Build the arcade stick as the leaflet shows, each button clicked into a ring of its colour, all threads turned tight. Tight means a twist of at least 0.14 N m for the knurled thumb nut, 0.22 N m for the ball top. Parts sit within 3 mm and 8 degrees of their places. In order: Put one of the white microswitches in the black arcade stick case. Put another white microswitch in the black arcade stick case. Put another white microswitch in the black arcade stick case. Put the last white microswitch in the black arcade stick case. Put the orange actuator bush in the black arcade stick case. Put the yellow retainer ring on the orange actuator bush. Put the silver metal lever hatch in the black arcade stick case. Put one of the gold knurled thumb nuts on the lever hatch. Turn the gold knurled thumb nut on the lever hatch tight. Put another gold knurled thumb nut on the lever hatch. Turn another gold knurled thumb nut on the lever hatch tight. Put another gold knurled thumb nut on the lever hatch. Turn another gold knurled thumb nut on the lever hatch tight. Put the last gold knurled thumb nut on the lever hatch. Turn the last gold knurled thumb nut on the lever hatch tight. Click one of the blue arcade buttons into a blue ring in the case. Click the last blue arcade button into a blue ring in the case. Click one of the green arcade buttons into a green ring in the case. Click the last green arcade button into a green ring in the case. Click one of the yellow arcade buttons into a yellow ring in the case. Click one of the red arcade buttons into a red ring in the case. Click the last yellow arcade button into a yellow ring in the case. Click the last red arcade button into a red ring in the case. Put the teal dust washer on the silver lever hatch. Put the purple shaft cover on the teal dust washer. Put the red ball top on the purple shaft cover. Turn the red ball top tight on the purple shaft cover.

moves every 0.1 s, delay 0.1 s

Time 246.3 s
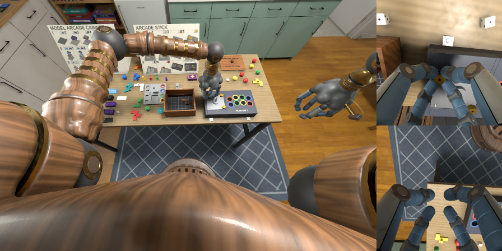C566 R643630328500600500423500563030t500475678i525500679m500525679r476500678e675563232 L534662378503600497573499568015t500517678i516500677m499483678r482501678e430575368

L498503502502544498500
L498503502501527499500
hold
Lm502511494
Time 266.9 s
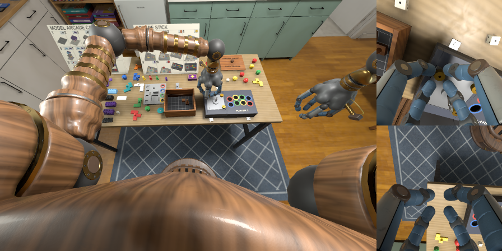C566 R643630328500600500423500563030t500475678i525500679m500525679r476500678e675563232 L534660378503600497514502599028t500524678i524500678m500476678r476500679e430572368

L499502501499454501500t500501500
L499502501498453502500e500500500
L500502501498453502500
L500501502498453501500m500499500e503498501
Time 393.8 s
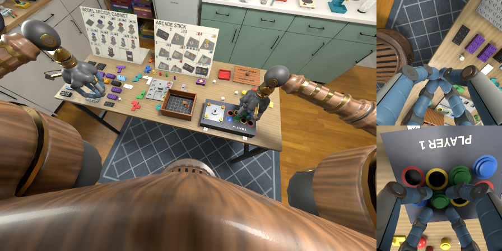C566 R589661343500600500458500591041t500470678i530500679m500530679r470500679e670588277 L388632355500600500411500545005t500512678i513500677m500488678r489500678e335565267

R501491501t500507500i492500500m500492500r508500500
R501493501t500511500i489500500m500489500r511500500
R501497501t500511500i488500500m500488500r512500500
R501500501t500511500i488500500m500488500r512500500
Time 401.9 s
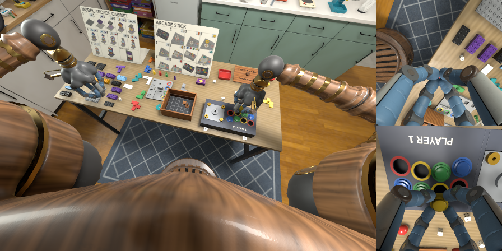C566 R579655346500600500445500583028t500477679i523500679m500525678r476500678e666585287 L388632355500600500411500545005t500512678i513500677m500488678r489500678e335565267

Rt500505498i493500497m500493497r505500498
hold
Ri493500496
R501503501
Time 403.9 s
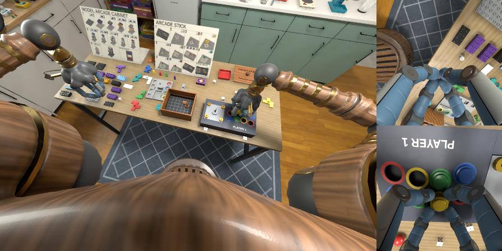C566 R579662346500600500445500583032t500475679i525500679m501526679r474500678e666589287 L388632355500600500411500545005t500512678i513500677m500488678r489500678e335565267

Rt500496500i504500500m500504500r496500500
Rt500496500i504500500m500503500r497500500
Rt500497500
Ri502500500r499500501
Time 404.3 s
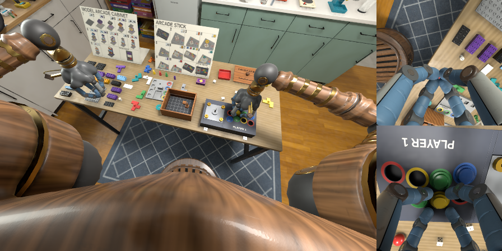C566 R579662346500600500445500583041t500470679i530500679m501530679r469500679e666589287 L388632355500600500411500545005t500512678i513500677m500488678r489500678e335565267

hold
Ri501500500
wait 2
R501500501
R501496501
R501493501t500503500i498500500m499498500r503500500
R501492501t500508500i492500500m499492500r509500500
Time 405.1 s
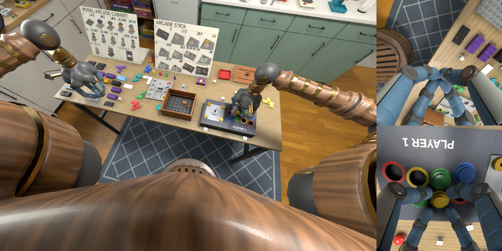C566 R579660346500600500445500583041t500470679i531500679m501530679r469500679e666588287 L388632355500600500411500545005t500512678i513500677m500488678r489500678e335565267

R501492501t500512500i488500500m500489500r512500500
R501496501t500512500i488500500m500488500r513500500
R501500501t500511500i487500500m500488500r512500500
Rt500503499i495500498m500495498r506500498
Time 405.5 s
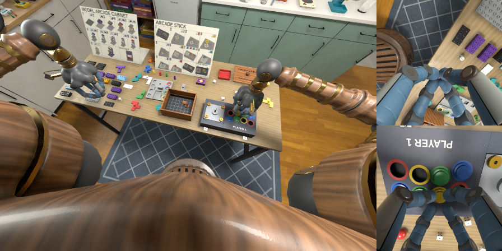C566 R579657346500600500445500583017t500482679i519500679m500519679r481500680e666587287 L388632355500600500411500545005t500512678i513500677m500488678r489500678e335565267

Rt500502500i498500500m500498500r503500499
Ri498500499m500499499r502500499
Rt500504499i494500498m500495498r506500498
Rt500502500i498500500m500498500r501500500
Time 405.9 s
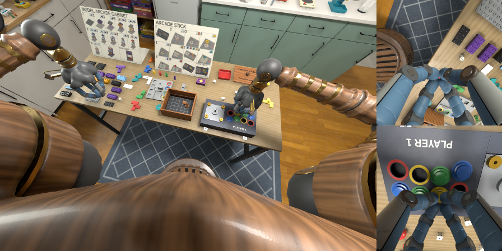C566 R579657346500600500445500583010t500486679i515500679m500515678r486500679e666587287 L388632355500600500411500545005t500512678i513500677m500488678r489500678e335565267

Rt500502499i499500499m500499499r502500499
Rt500501500i500500501m500500501r500500501
R501506501t500502499i498500499m500498499r502500499e498496506
R501511501t500503498i496500498m500496498r504500498
R501513501t500501500i499500500m500499500r500499500
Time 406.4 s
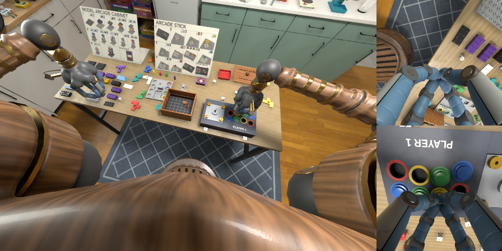C566 R579659346500600500445500583006t500488678i512500678m500513678r488500678e666587287 L388632355500600500411500545005t500512678i513500677m500488678r489500678e335565267

R502512501t500502499i498500499m500498499r503500499
R502514500t500503499i497500499m500497499r503500499
R502517500
R501518500
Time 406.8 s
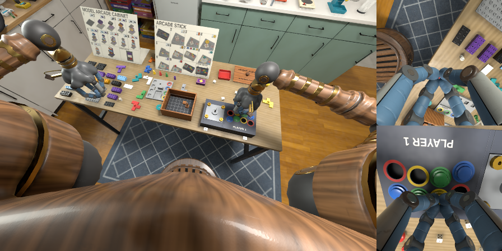C566 R580660347500600501445499583005t500488679i512500678m501512678r489500678e666588287 L388633355500600500411500545005t500512678i513500677m500488678r489500678e336565268

R501516500r503500499
R501510500
R501504500t500505497i493501497m500494497r507500497
R501499500t500508495i489501494m500490494r511500494
R501495500t500500501i501500501m500500501r499500501
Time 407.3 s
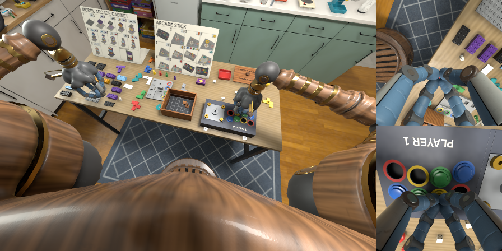C566 R579659346500600500445500583004t500488678i511500678m500512678r489500678e666588287 L388632355500600500411500545005t500512678i513500677m500488678r489500678e335565268

R501494499t500499500
Rt500499500i501500501
R501501501
Rt500501500
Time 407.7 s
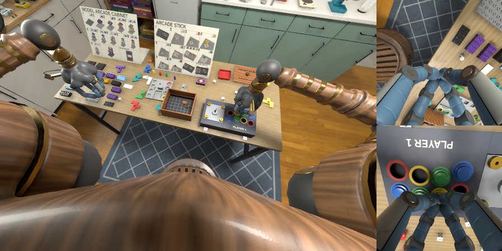C566 R579657346500600500445500583007t500487679i513500679m500513679r488500679e666587287 L388632355500600500411500545005t500512678i513500677m500488678r489500678e335565267

R502501502
R505495506
R509490511t500498500i502500500m500502500r497500500
R517495521t500492500i508500500m500508500r491500500
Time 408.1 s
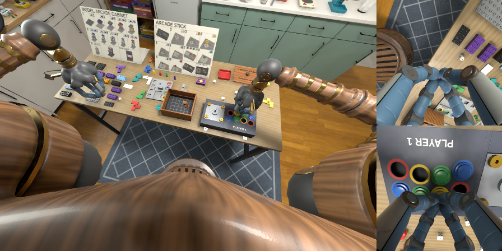C566 R580655347500600500445500583007t500487679i513500679m500513679r488500679e666585287 L388632355500600500411500545005t500512678i513500677m500488678r489500678e335565267

R525502532t500487500i513500500m500513500r486500500e499491507
R531506541t500485499i516500500m500516500r484500500e498491509
R535506546e497493510
R538507548e495494513
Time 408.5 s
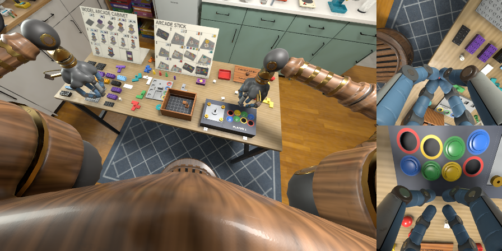C566 R591655362500600499445501583034t500473679i526500679m500526679r474500678e666583289 L388632355500600500411500545005t500512678i513500677m500488678r489500678e335565267

R539507549t500498500e494494515
R538506548e493494516
R536506546e491493519
R532506541
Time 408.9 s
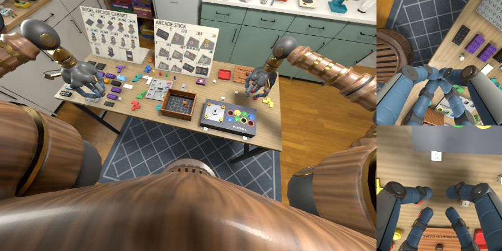C566 R605657380499600499445501583042t500469678i530500679m500531679r470500679e664582294 L388632355500600500411500545005t500512678i513500677m500488678r489500678e335565267

R527506535
R521505527
R515504519
R508503510
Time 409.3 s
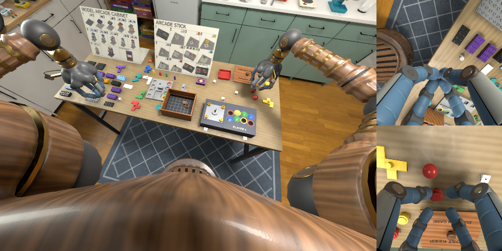C566 R618659395499600499445501583042t500469679i531500679m500531679r470500679e659582301 L388632355500600500411500545005t500512678i513500677m500488678r489500678e335565267

hold
R501502501
hold
R501504501
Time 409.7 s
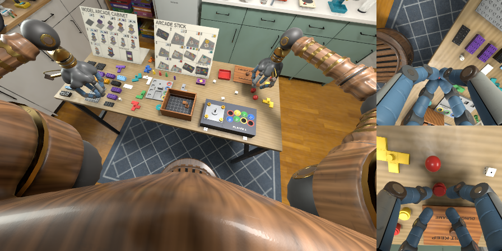C566 R619659397500600500445500583042t500469679i531500679m500531679r470500679e659582302 L388632355500600500411500545005t500512678i513500677m500488678r489500678e335565267

R501512501
R500521501e498505501
R500525500501500500500e498506501
R500524500
